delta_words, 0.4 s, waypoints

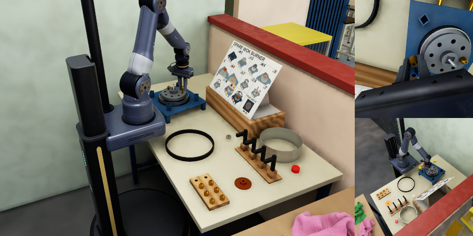R 12 786 1581, 0 100 -1, -85 1 52, 19. Base. Camera 965, -1 53 85, 100 2 0

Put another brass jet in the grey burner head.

R left 35 up 6 away 121 tipaway 1 close 19 B500500500
